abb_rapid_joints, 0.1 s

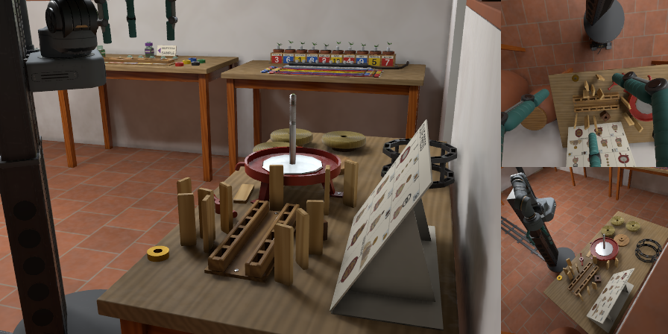R joints 81 -11 13 88 -29 95 -98, 201 -466 457, 0 0 -100, 0 100 0, 128. Torso joints 850. Base. Camera 60 -1593 556, 30 90 -32, 95 -33 -2
MoveAbsJ [80.8,-11.3,12.6,87.9,-28.7,95.2,-98.2], vmax, fine, tool0;
g_MoveTo 128.0;
Set_torso [850.1];
Set_base [0.0,0.0,0.0];

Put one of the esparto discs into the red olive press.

MoveAbsJ [80.8,-11.3,12.6,86.5,-29.5,97.1,-99.0], vmax, fine, tool0;
Set_torso [826.2];
